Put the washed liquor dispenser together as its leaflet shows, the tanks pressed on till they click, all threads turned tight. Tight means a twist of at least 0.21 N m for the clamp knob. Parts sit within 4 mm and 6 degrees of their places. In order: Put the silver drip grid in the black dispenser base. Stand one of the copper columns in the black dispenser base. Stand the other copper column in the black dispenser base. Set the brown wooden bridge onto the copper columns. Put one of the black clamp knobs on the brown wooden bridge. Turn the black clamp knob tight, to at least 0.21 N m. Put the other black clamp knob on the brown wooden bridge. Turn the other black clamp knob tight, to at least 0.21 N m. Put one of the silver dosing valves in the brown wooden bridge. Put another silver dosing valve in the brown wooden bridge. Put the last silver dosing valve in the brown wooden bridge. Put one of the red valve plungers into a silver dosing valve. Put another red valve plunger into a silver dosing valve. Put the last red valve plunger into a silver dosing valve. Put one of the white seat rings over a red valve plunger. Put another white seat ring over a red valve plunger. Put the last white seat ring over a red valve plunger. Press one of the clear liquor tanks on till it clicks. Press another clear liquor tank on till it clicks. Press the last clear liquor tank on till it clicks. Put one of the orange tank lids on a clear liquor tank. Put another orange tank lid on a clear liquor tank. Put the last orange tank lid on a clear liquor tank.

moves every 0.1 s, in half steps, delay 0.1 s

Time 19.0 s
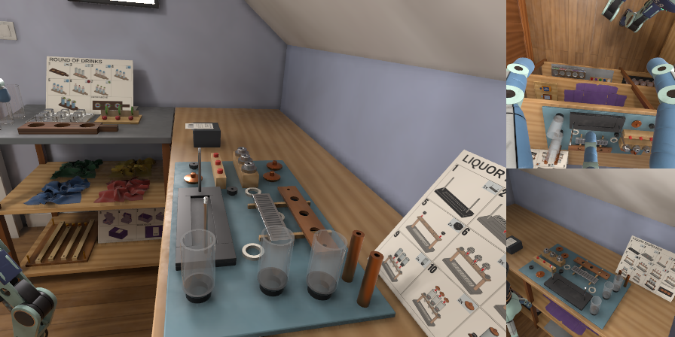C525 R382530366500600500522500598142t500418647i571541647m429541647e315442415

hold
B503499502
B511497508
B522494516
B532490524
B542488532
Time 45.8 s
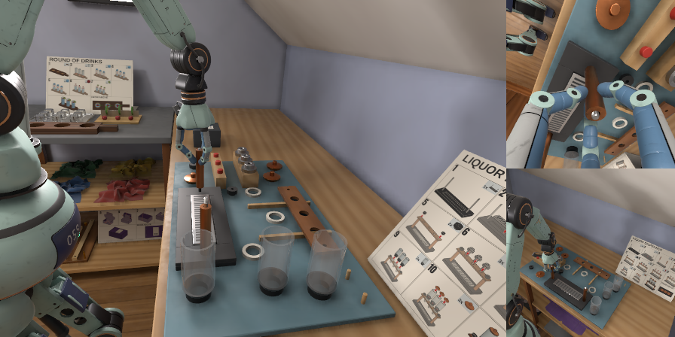C525 R470580436507600499598493518014t500488645i517509646m488507645e418451407

R500500502500496500500t500498500i502501500m498501500
R500496500t500496500i503502500m497502500
R500480500500502500500t500488500i509505500m491506500
R502462498500504500500t500474500i519512500m479513500
R508446497500504500500t500466501i527516500m472517500
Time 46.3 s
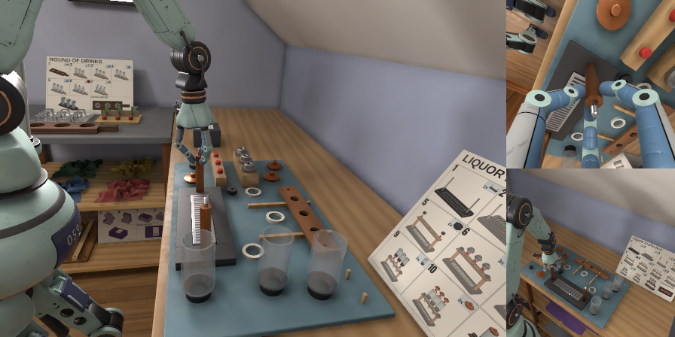C525 R470579437507600499598493520024t500482646i520511646m484509646e417450406

R521440494t500473500i521513500m476514500
R551454486500500502500t500485500i512507500
R580478477
R602504473498500502500
R607522470498500502500t500499500
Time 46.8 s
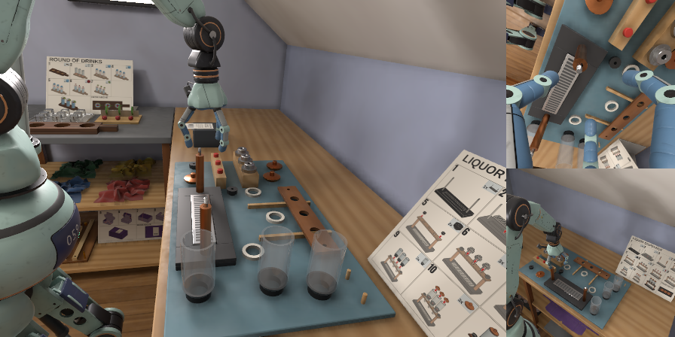C525 R480567433506600500598494519088t500448646i545526647m455526646e416449403

R609534470500500504500
R607540468
R607544468500500502500
R607544470
R607544470500500500500
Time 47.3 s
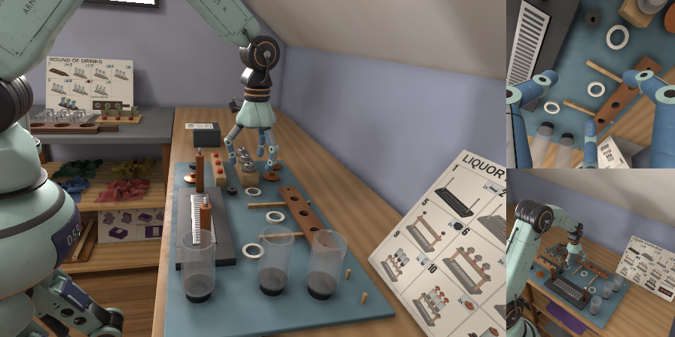C525 R509575425502600500598498519089t500447646i545526647m455526646e439463405

R605546470500500500500
R601554471500500500500
R596560473500500500500
R572560480
R547558489
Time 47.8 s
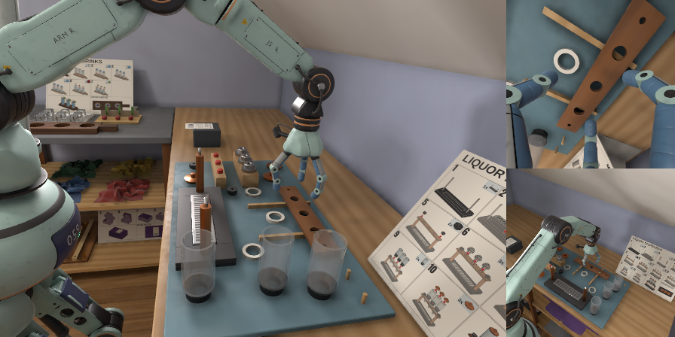C525 R537589417500600500598500519089t500447646i545526647m455526646e461487404

R524548495500500498500
R508534499
R502516500
hold
hold
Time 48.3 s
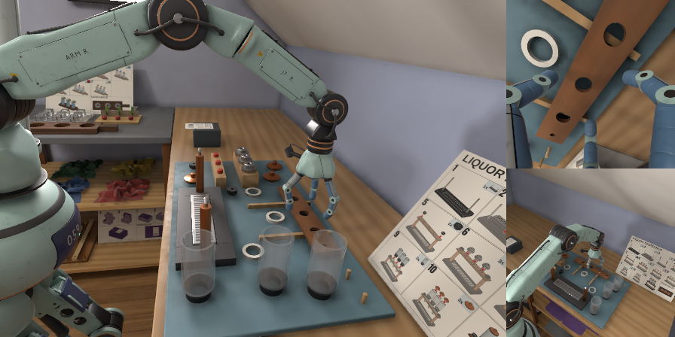C525 R543599415500600500598500519089t500447646i545526647m455526646e466498403

R500510500
R500520500
R500524500
R500518500
R500512500
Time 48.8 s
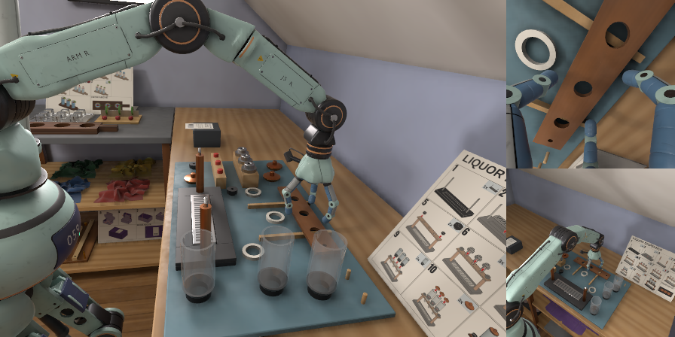C525 R543603415500600500598500519089t500447646i545526647m455526646e467499404

R500508500
hold
hold
hold
Rt500512500i490494499m511494500
hold
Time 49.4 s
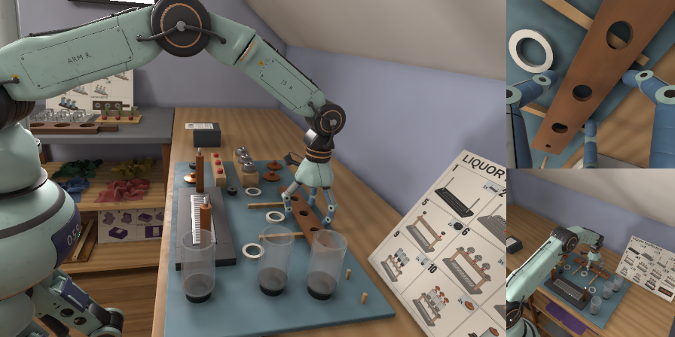C525 R543605415500600500598500519089t500447646i545526647m455526646e468500404

Rt500512500i490494500m511494500
Rt500499500i490494500m499500500
Rt500504500i498497500m502497500
Rt500507499i496495499m505494499
Rt500509499i500497499
Rt500509499i497495499
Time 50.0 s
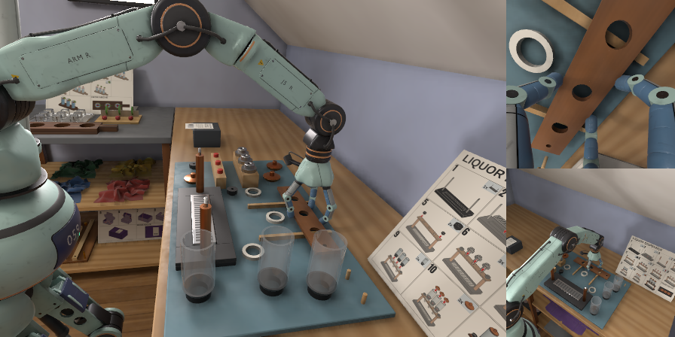C525 R543605415500600500598500519070t500454647i535522647m465522647e468500404

Rm504494499
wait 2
R500490500
R498480500i498494499m503493499
R490464499
R477450496
R451436493
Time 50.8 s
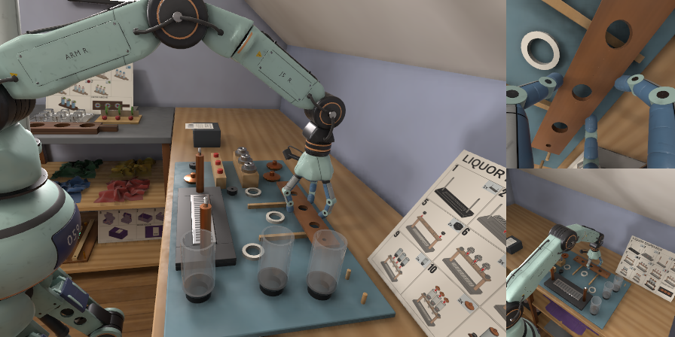C525 R542599415500600500598500519070t500454647i535521646m464522647e466497403

R426428488
R408430486i499494499
R400440485
R396444483
R394446484
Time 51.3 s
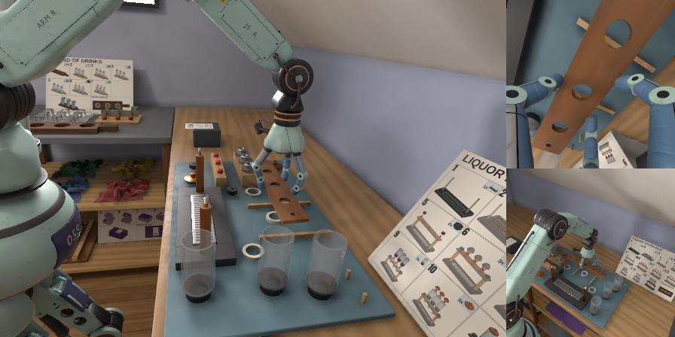C525 R520582412501600500598499519070t500454647i535521646m465521647e450472401

R394446484
R396448483500502502500
R396450483
R400456485
R414472487
